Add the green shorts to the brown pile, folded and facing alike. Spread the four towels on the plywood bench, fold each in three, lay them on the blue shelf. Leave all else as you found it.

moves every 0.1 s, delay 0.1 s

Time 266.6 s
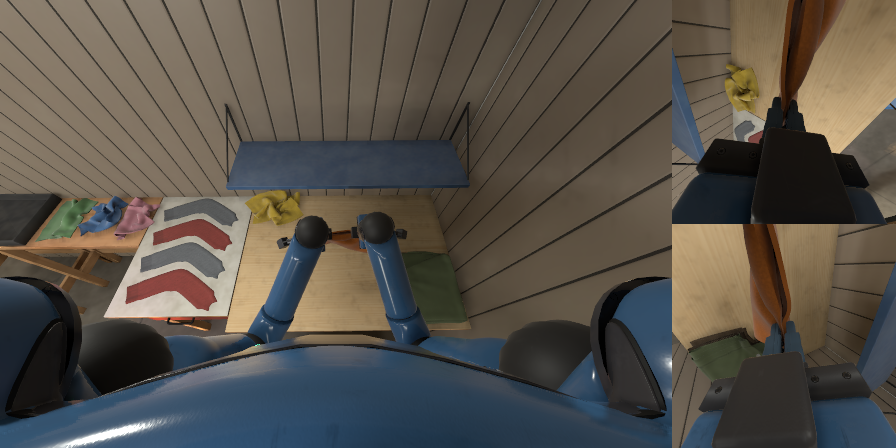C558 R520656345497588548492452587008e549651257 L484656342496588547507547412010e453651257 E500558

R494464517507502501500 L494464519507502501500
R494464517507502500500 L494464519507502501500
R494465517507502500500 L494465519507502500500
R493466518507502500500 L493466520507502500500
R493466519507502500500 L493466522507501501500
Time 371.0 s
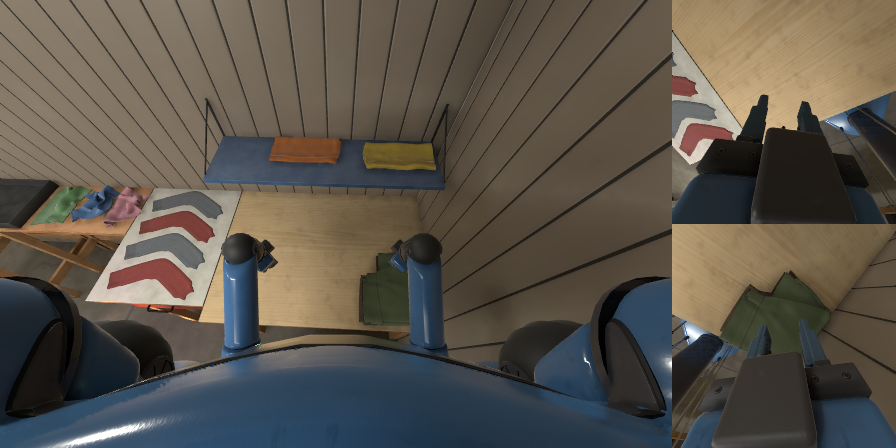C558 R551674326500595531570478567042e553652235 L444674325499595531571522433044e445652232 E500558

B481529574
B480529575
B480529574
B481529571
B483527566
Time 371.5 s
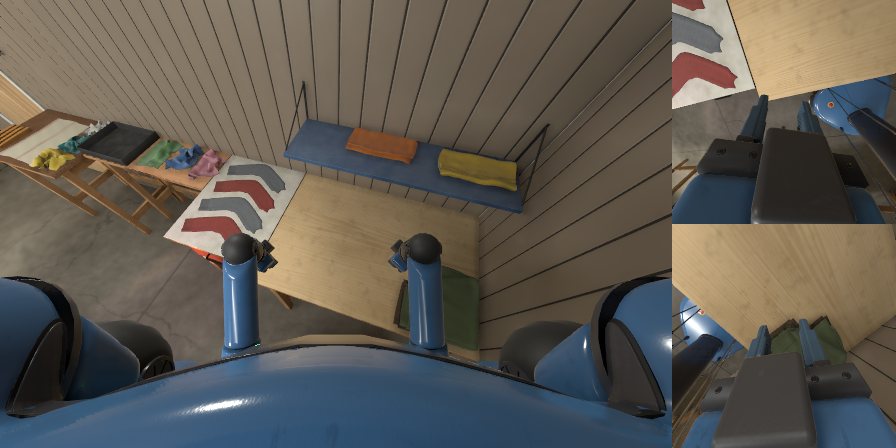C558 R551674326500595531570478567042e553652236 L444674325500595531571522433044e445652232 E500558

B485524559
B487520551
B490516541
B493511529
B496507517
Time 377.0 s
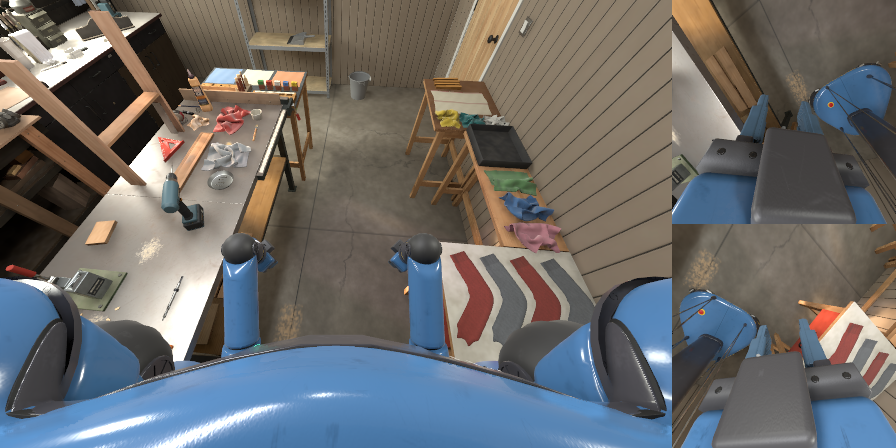C558 R551674326500595531570478567042e555652237 L444674325499595531571522433044e447652237 E500558

B541495488
B540495488
B538495489
B536496489
B534496490
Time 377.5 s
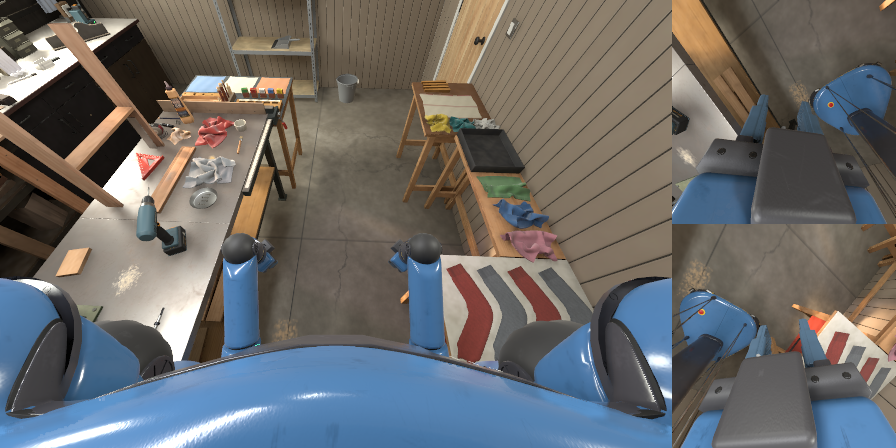C558 R551674326500595531570478567042e555652237 L444674325499595531571522433044e447652237 E500558

B532496491
B528496492
B524497492
B521498493
B517498495
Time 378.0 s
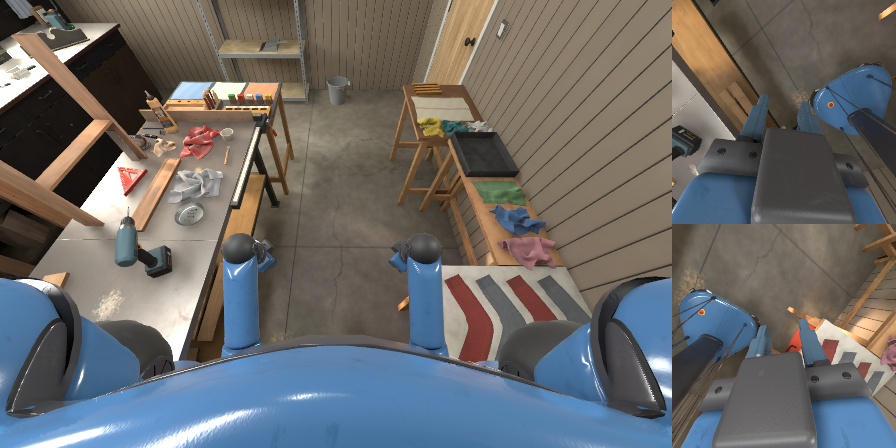C558 R551674326500595531570478567042e555652236 L444674325499595531571522433044e447652236 E500558

B512498497
B508499498
hold
B501500500
B502500500
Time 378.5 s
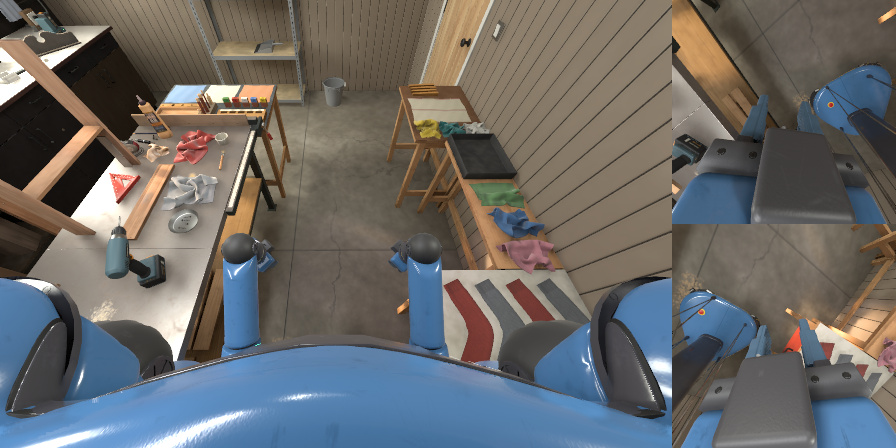C558 R551674326500595531570478567042e555652235 L444674325499595531571522433044e447652234 E500558

B505500500
B508500500
B511500500
B513500500
B514500500
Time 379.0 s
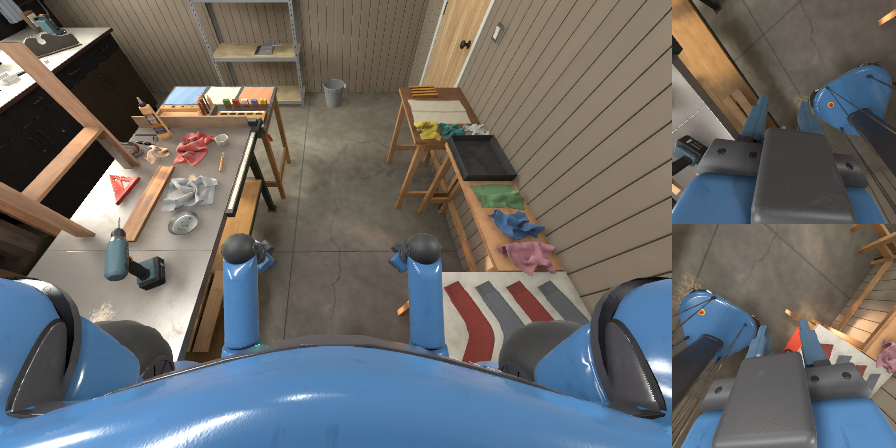C558 R551674326500595531570478567042e555652236 L444674326499595531571522433044e447652236 E500558

B516499501
B518499501
B520500500
B522500500
B525500501
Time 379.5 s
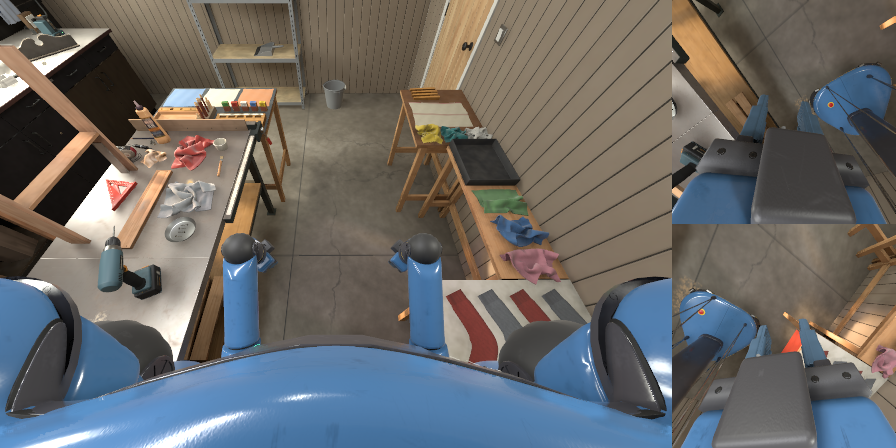C558 R551674326500595531570478567042e555652237 L444674326499595531571522433044e447652237 E500558

B527499501
B528499500
B530499500
B532500501
B533500501
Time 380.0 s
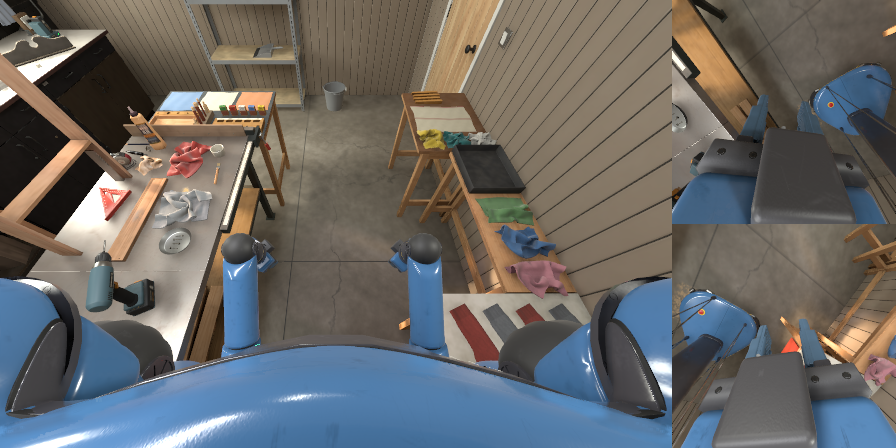C558 R551674326500595531570478567042e555652236 L444674326499595531571522433044e447652235 E500558

B534500501
B536499501
B537499501
B538499501
B539499501
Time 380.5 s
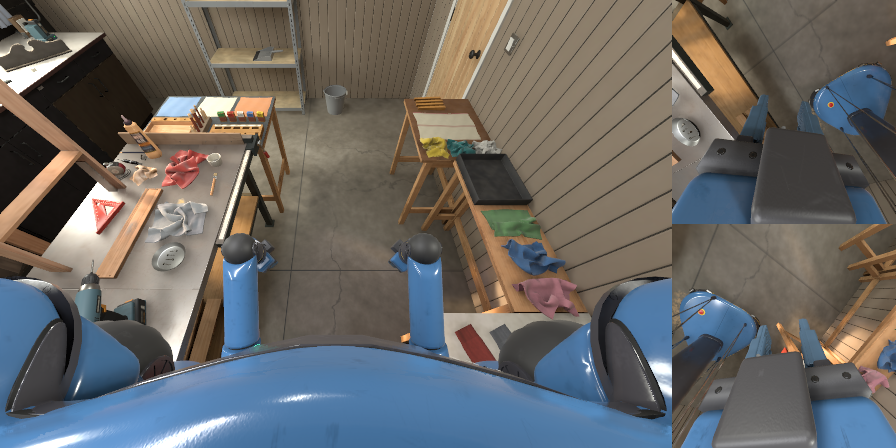C558 R551674326500595531570478567042e555652235 L444674325499595531571522433044e447652235 E500558

B541499501
B541500501
B542500501
B542499500
B543499500
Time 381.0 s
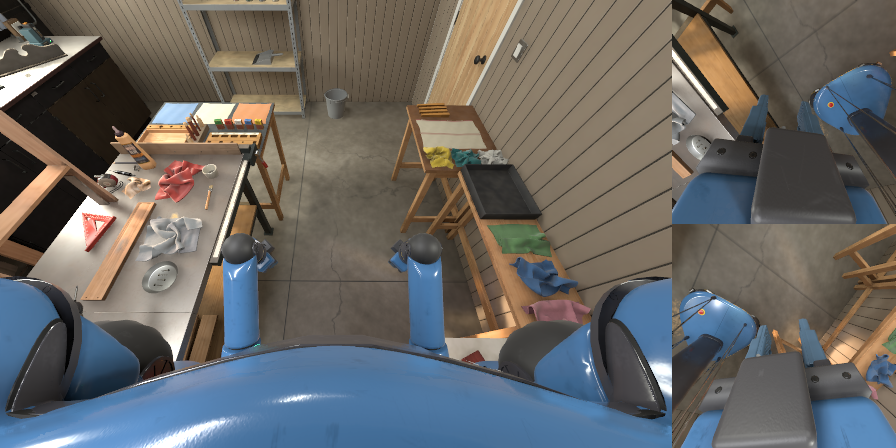C558 R551674326500595531570478567042e555652238 L444674325499595531571522433044e447652237 E500558

B543499501
B543499501
B543499501
B544500501
B544500501
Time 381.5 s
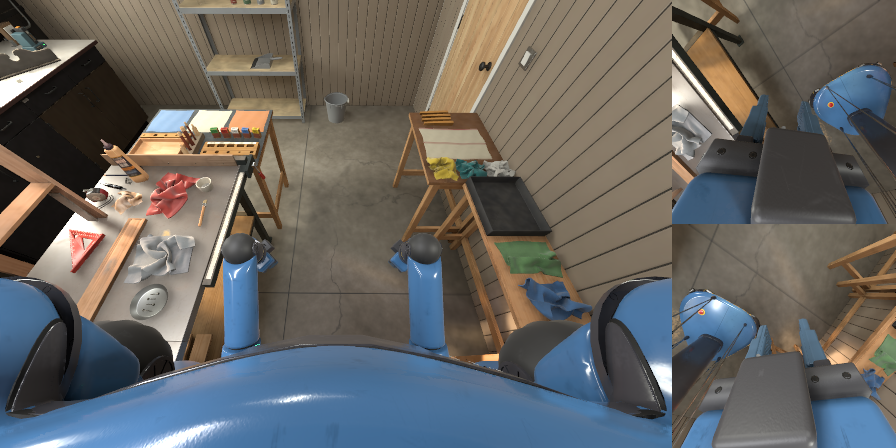C558 R551674326500595531570478567042e555652238 L444674325499595531571522433044e447652237 E500558

B543499501
B543499501
B543499501
B542499501
B541499501
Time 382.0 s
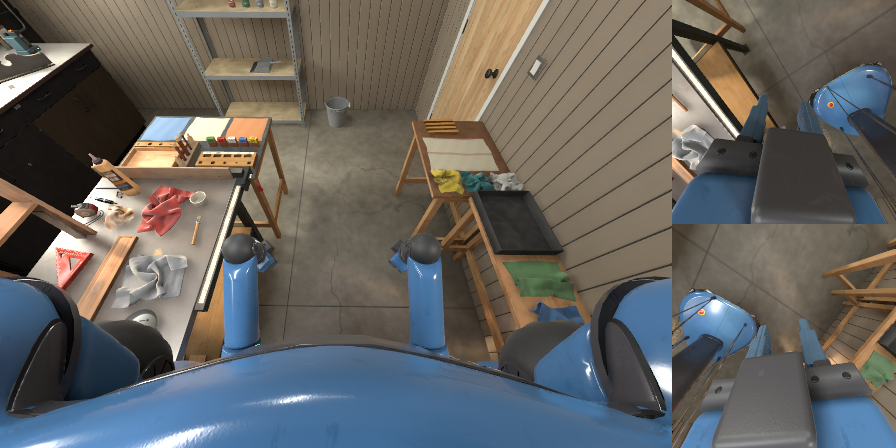C558 R551674326500595531570478567042e555652235 L444674325499595531571522433044e447652235 E500558

B540500501
B539500501
B538499501
B538499501
B536500501
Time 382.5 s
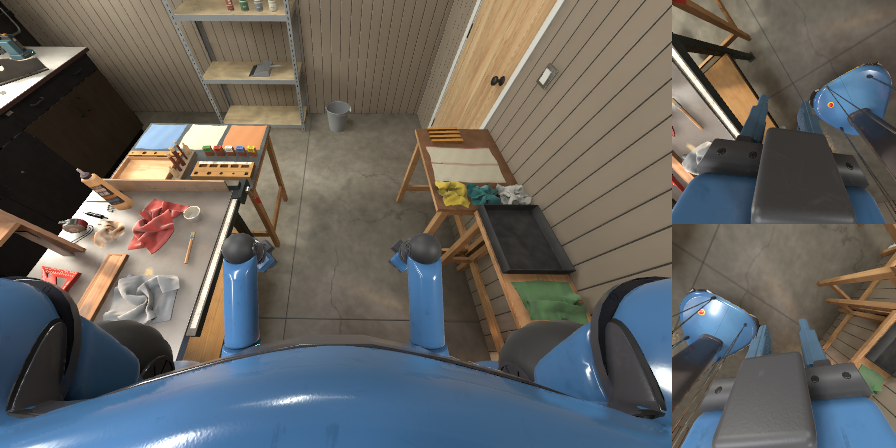C558 R551674326500595531570478567042e555652237 L444674325500595531571522433044e447652237 E500558

B534500500
B533499500
B532499501
B530499501
B528500501
